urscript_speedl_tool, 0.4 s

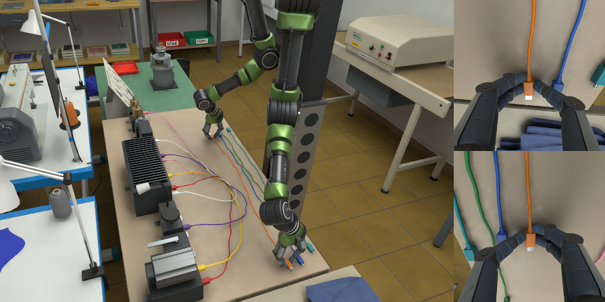R -34 951 1472, -6 100 6, -88 -2 -47, 9, tips 0 -13 145, 12 12 146, -12 15 147. L 238 951 728, 0 100 -9, 94 3 34, 9, tips 0 13 145, 12 -12 146, -12 -14 147. Base. Camera 1768, 2 58 82, 100 -4 0

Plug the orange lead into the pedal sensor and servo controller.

speedl(in_tool([-0.005, 0.001, -0.048, 0.00, 0.00, 0.00]), a=5) # right
rq_move(255) # right
set_thumb([0.000, 0.000, 0.000]) # right
set_index([0.000, 0.000, 0.000]) # right
set_middle([0.000, -0.003, -0.001]) # right
speedl(in_tool([-0.004, 0.000, -0.049, 0.00, 0.00, 0.00]), a=5) # left
rq_move(255) # left
set_thumb([0.000, 0.000, 0.000]) # left
set_index([0.000, 0.000, 0.000]) # left
set_middle([0.000, 0.000, 0.000]) # left
set_base([0.000, 0.000, 0.000])
